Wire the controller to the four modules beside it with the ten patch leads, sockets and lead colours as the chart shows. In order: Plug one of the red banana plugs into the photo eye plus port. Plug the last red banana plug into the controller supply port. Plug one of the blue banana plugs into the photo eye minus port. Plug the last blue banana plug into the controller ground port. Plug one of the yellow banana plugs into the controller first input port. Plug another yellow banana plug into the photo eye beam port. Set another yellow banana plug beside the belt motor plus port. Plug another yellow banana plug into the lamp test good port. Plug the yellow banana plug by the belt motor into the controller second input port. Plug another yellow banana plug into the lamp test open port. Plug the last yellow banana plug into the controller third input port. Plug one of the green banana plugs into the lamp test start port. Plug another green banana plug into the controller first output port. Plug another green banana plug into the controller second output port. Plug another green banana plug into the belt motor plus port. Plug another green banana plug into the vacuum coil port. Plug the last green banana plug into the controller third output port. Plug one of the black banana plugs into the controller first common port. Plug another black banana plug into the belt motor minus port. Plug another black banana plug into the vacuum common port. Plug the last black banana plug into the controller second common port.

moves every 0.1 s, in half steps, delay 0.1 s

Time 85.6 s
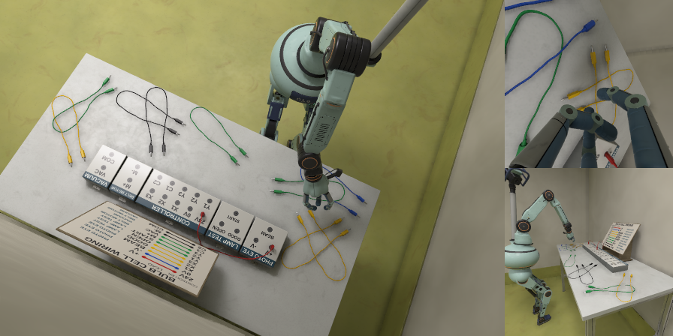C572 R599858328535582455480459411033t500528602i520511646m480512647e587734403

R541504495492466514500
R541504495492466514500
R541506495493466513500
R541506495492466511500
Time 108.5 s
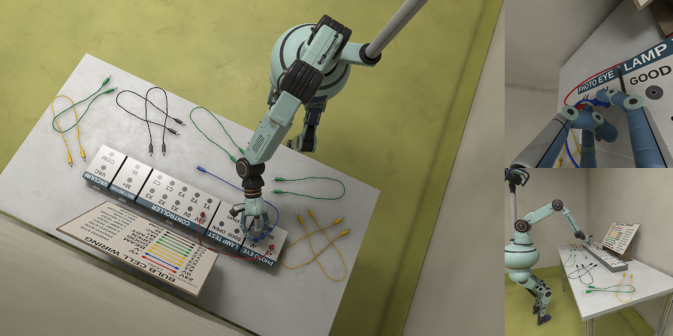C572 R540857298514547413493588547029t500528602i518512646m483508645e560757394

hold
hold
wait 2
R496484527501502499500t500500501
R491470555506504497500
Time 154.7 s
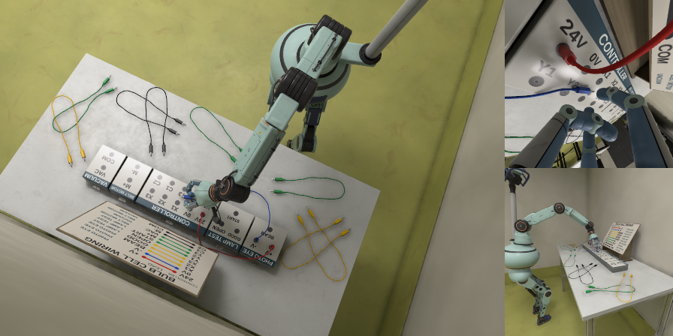C572 R483857332446583510418445513033t500528603i519511647m480512647e558763391

hold
hold
R499520507501494499500
R499538516501488499500
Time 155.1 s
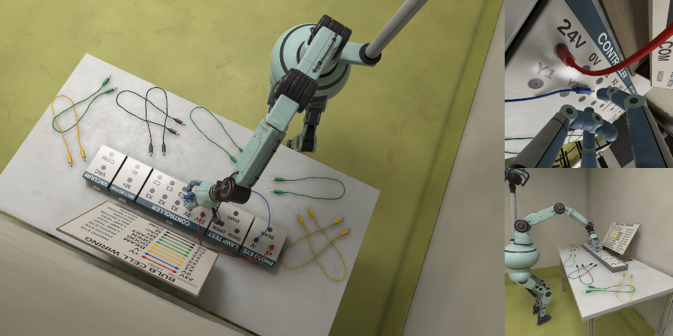C572 R483858333445583509418444514033t500528603i519511647m480512647e558764391

R499542513500490500500
R500532503
R501518499
R500506500
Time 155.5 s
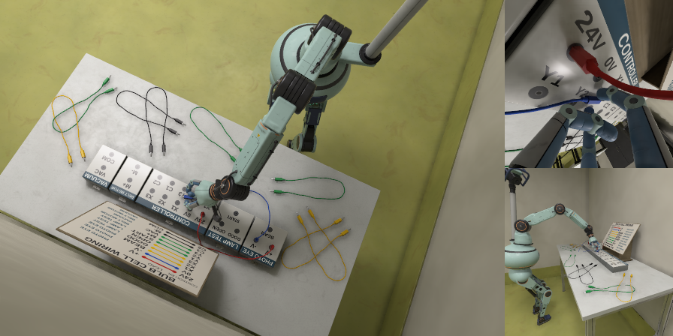C572 R483866334445583507418444509033t500528603i519511647m480512647e557765391

hold
hold
Ri494496501m507496500
Ri487492494m513492494
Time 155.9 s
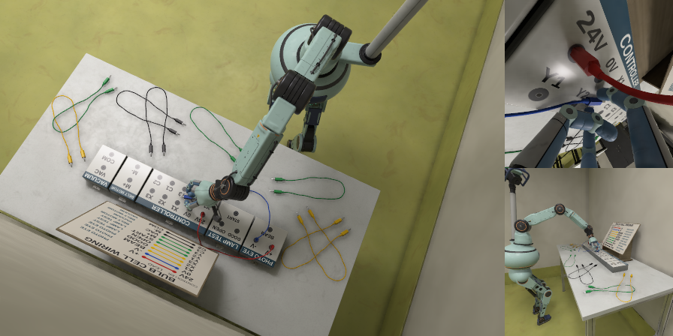C572 R483866335445583507418444509031t500528603i518511647m481511647e557766391

Ri487492494m513492494
Ri490493494m513492493
Rm513494492
Rm513495492
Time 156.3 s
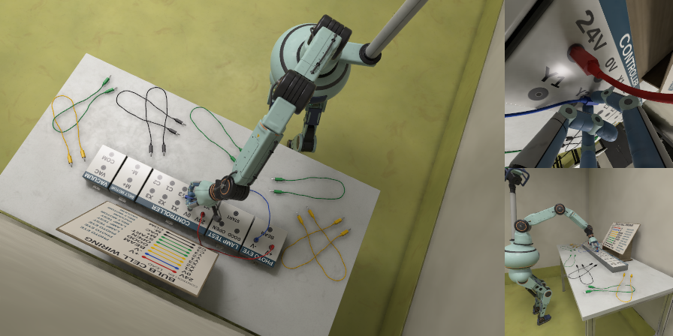C572 R483866335444583507418444509019t500528603i512505644m490504643e557766391

Ri492498496m512497493
Rt500500498
Rt500500497m511498494
R501502499
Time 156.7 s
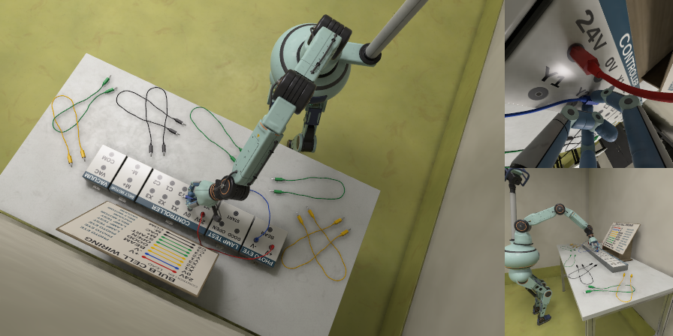C572 R483866335444583507418444509019t500528601i512505644m490503643e557766391

hold
hold
R500488500
R500472500
R499456499
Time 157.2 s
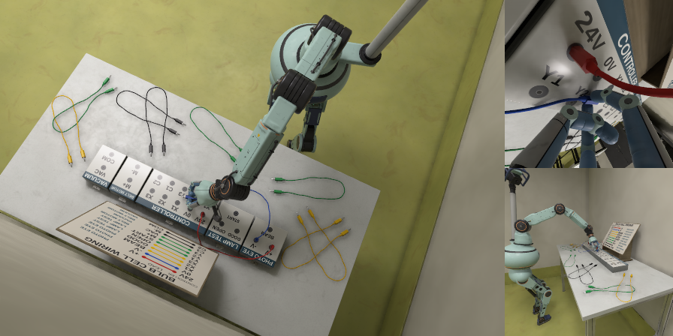C572 R483864335445583507418444509018t500528600i513504644m490503643e557765391

R499448499
R500448500
R500454500
R500474500
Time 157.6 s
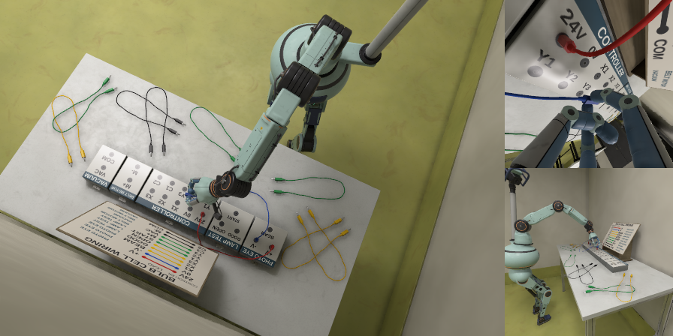C572 R483853335445583507418444509018t500528600i513504644m490503643e558759393

R500492500
hold
hold
R499498504493510490500
R497496509484520479500
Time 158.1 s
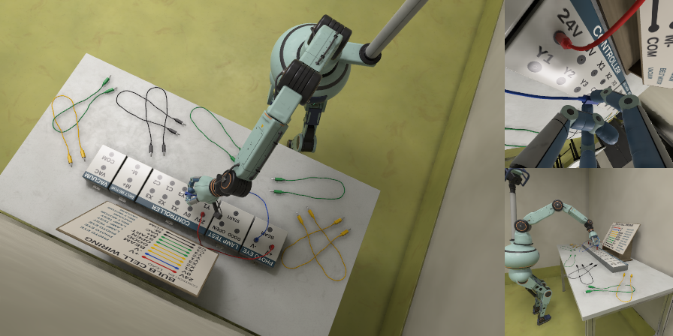C572 R483851335446584507417445510018t500528600i513504644m490503643e559758394

R496496510481522473500
R496496510481520473500
R497496511480520475500
R499496510480520475500
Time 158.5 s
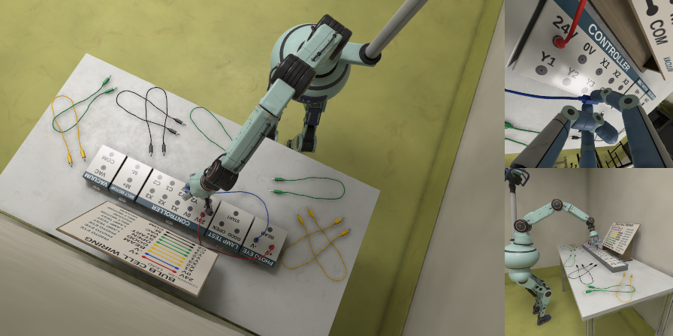C572 R483851337465594501412467533018t500528600i513504644m491503643e553756398

R497496511478520473500
R497498511478518473500
R497498511478518473500
R499498510478518473500
